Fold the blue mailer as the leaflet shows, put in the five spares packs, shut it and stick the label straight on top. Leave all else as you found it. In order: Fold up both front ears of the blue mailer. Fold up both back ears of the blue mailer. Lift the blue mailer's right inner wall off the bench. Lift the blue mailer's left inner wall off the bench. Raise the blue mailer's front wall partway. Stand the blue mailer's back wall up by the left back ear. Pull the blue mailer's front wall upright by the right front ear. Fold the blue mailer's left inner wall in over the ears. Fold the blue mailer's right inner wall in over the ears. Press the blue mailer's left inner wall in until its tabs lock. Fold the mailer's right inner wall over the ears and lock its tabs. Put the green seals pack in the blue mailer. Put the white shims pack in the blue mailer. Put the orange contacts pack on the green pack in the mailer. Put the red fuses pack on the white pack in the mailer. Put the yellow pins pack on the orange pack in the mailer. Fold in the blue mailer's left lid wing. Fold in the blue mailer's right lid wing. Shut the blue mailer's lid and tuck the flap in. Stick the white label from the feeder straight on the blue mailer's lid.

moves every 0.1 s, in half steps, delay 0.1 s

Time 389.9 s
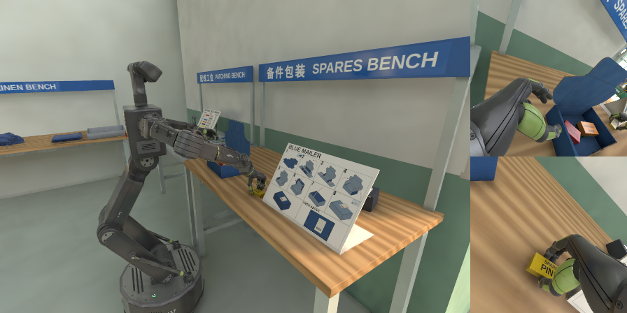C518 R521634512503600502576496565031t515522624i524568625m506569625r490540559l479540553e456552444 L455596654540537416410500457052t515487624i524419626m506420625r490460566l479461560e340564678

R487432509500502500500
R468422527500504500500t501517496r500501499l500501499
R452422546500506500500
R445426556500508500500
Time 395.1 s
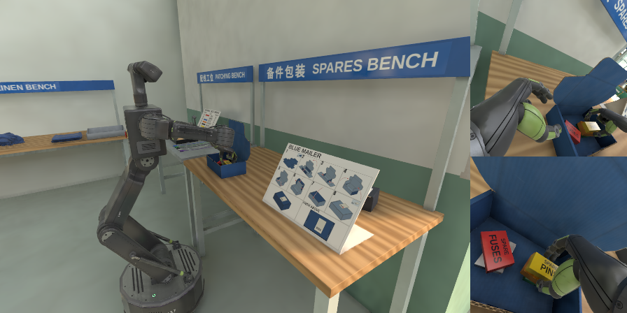C518 R484623589503600501593497537049t515514624i524578626m507578625r490540559l478541554e484561507 L455596654540537416410500457052t515487624i524419626m506420625r490460566l479461560e340564678

Rt500501500r500500503l501498503
Rr500500502l501499504
R498486498r500500502
R498464498r500500502e504476500
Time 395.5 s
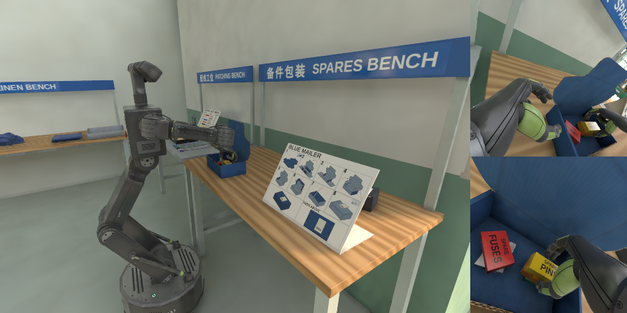C518 R484623589503600501593497537048t515515624i524578626m507579625r490540563l479539558e484560507 L455596654540537416410500457052t515487624i524419626m506420625r490460566l479461560e340564679

R498452498r500500502l500500501e504470502
R498454498r500500502e504472498
R500468496
hold
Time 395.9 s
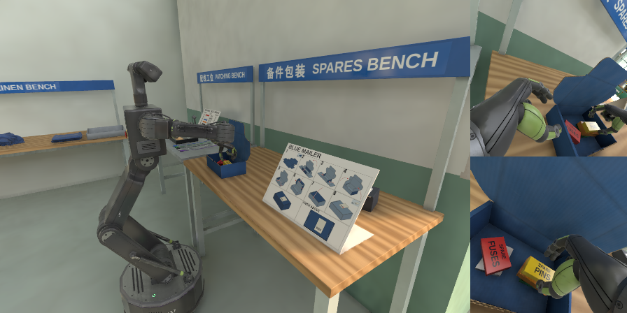C518 R484615589503600501593496536048t515515624i524578626m507579625r490540565l478539559e484555507 L455596654540537416410500457052t515487624i524419626m506420625r490460566l479461560e340564679

R498496498
hold
hold
R498498496500484500500t500512500i500487500m500488500 L519498510e520520500
R498500496502468498500 L534498521e532532499
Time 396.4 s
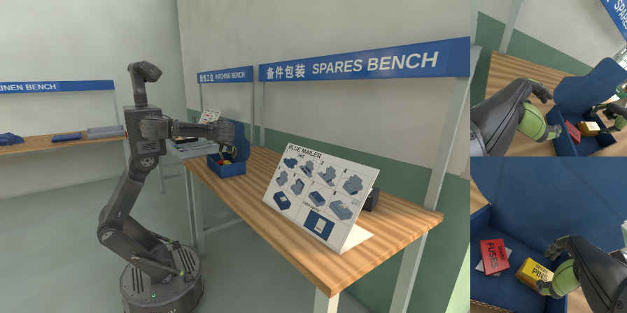C518 R484613589503600501593497538048t515515624i524578626m507578625r490540566l478539559e485554505 L455596654540537416410500457052t515487624i524419626m506420625r490460566l479461560e341565678

R498500496502460498500t500511500i500486500m500487500 L527498516500498500500
R498500496502460498500t500510500m500494500 L510496505
R496498496502460498500t500503500i500495500m500494500 L500496498
R496498496500462500500t500503500
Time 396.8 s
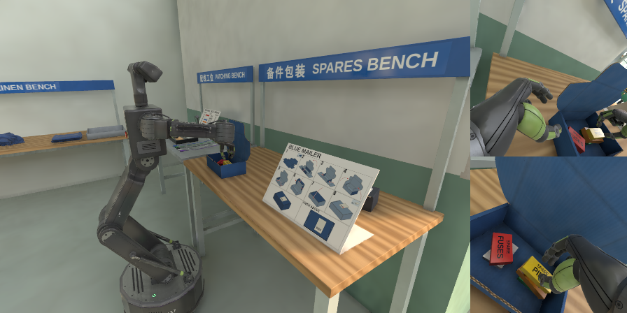C518 R484613589504600503580495560020t515528624i524563626m507565626r490540566l478539559e485554499 L460596658541537417410500456052t515487624i524419626m506420625r490460566l479461560e344568678

R496500496500462500500i500497499m500498499
R498500496502462498500t500507498i499496498m500497498r500500499l501500499e496490472
R498500496502462498500t500502499i500499499m500498499r501500500l501500500
R498500496502460500500t500505499i500498500m500497500r500500499l500500499
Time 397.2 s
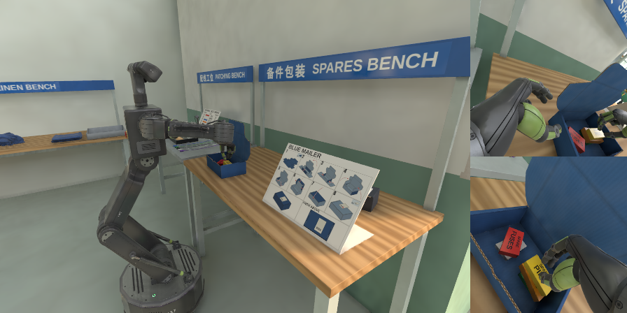C518 R483614588503600504560495580013t515532624i524559625m507561625r490540566l479539559e484552492 L460596658541537417410500456052t515487624i524419626m506420625r490460566l479461560e344568678

R496500496502460500500t501507498i500497499m499496499r500500497l500500498
R498500496502462498500t501509498i499496499m499496499l501500497
R496500498502462498500t499496501i500503501m500503501r500500502l500500501e501476494
R496502498500462500500r500500502l500500502
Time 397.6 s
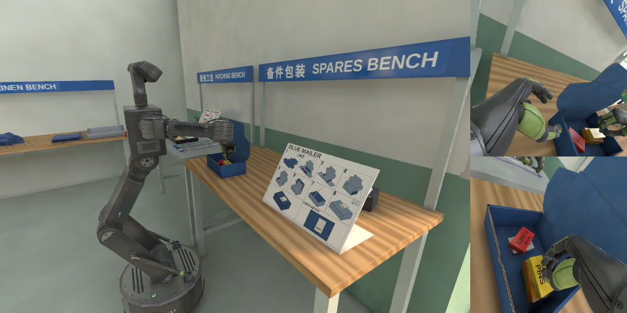C518 R483614588502600506531493595000t516541622i523555624m506556623r490540563l479539557e483548488 L460596657541537417410500456052t515487624i524419626m506420625r490460566l479461560e344568678

R498508498500474500500t499493502r500500502
R500520496r500500501
R498528496500496500500
R498526498
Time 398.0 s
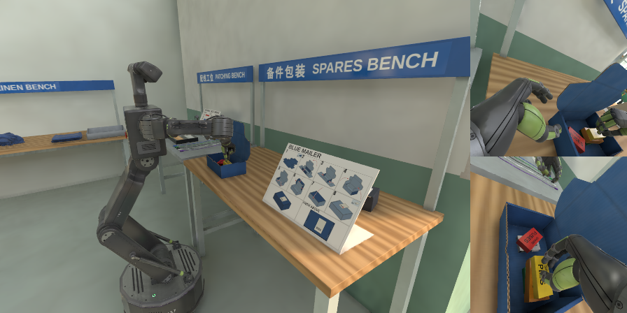C518 R483618588501600507516493598012t515533624i524560625m506561625r490540566l479539559e483548488 L460596658541537417410500456052t515487624i524419626m506420625r490460566l479461560e344568678

R498516498
hold
hold
Rt501499501
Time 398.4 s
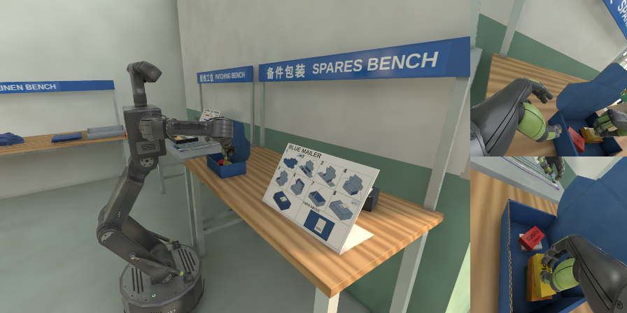C518 R482619588502600507515493599011t514534624i524560625m506561625r490540566l479539559e483548489 L460596657541537417410500456052t515487624i524419626m506420625r490460566l479461560e344568678

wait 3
Rt501499501 L500498500
hold
hold
Rt501498501
hold
L524504506
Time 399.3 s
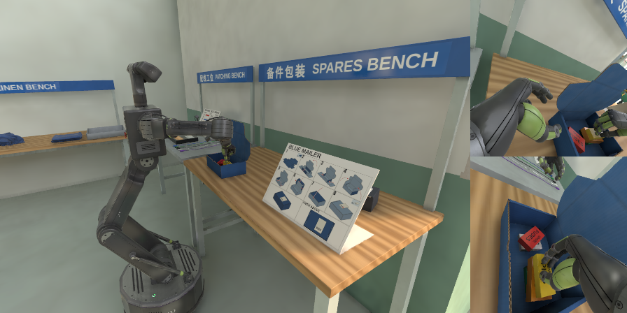C518 R483618588502600507515493599012t515533624i524560625m506561625r490540566l479539559e483548489 L460596658541537417410500456052t515487624i524419626m506420625r490460566l479461560e344568678

L565512520
L592514526
L598510524
L590504506
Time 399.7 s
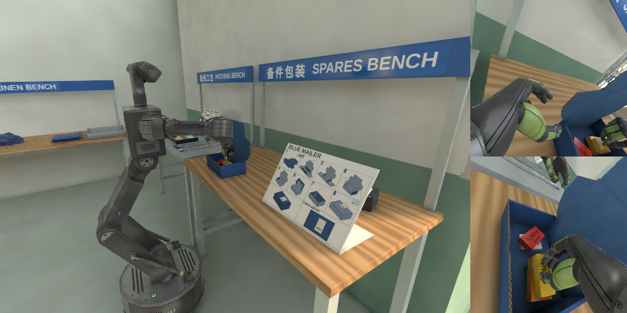C518 R483618588502600507515493599012t515533625i524560625m506561625r490540566l479539559e483548489 L474599662541537416410500456052t515487624i524419626m506420625r490460566l479461560e362576677

L578500481
L550498460e545496494
L510498449
L476498448
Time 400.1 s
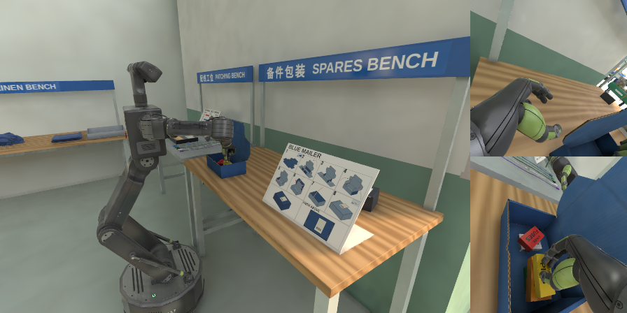C518 R483618588501600507515493599012t515533625i524560625m506561625r490540566l479539559e483548489 L488599658541537416410500456052t515487624i524419626m506420625r490460566l479461560e372577675

L458500454
Rt500498500 L458500456
L468500449
L483498440
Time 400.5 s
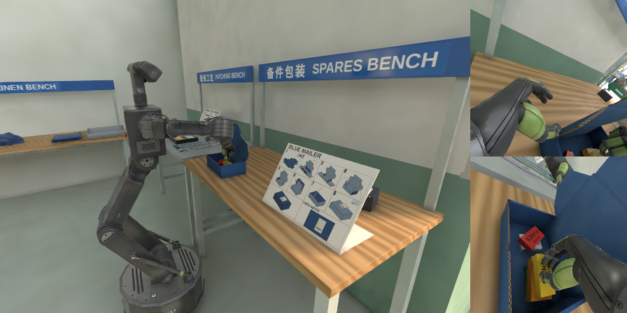C518 R483618589502600507515493599012t515533624i524560625m506561625r490540566l479539559e483548489 L480599648541537417410500455049t514484624i524419626m506420625r490460566l479461560e363574677

L495498435t501504500
L509498439
L521498444t502505501
L522496458t502505501
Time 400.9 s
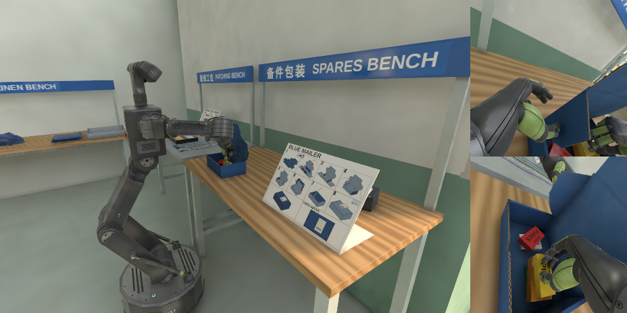C518 R483618588502600507515493599012t515533624i524560625m506561625r490540566l479539559e483548489 L480599636541537417410500456050t514485624i524419626m506420625r490460566l479461560e366571678

Lt502504501
Rt500498501 L503498494
L500500498
Lt502500500
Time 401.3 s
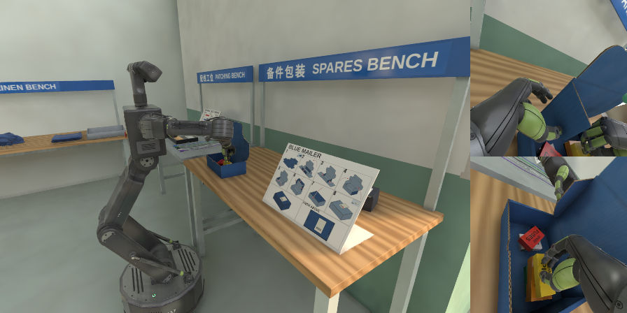C518 R483618588501600507515493599012t515533624i524560625m506561625r490540566l479539559e483548489 L482599632541537417410500456055t515489625i524419626m506420625r490460566l479461560e368570678

Rt501497502 L503500494t501489500i500512500m500512500
L505498488
L505498484t500489500i500513500m500512500
L505498484t499488499i500513500m500512500
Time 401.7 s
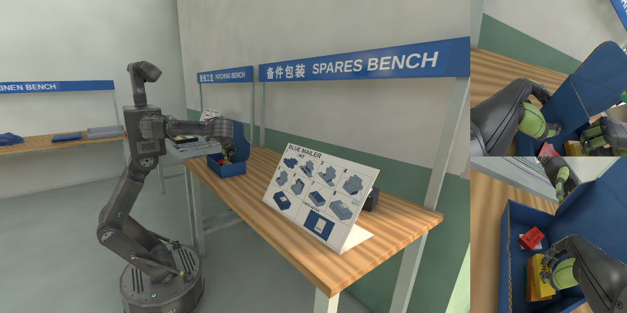C518 R483618588502600507515493599011t515534625i524560625m506561625r490540566l479539559e483548489 L483599631541537417410500456038t516483625i524430626m506430625r490460566l479461560e368570678

L507500485t500488500i500501500m500499500
L507500487t501493498i499503498m500502498r500500499l500500499
Rt500497500 L507500489t503483495i498507497m499507496r500500497l500500498
L509498493t503475490i498516494m499516493l501500497
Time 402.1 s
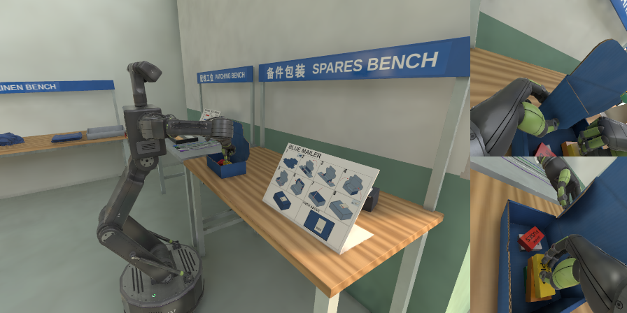C518 R483618589502600507515493599012t515534625i524560625m506561625r490540566l479539559e483548489 L484599628541537417410500456024t515474624i523435625m506434624r490460565l478461559e371568678

L510498495t503474490i498516495m499515494r500500497
L508498495t502478492i498516495m500515495r500500497l501499497
L506498497t501486495r500500497
L506498497t501485495i499511497m500511497r500500497l500500498
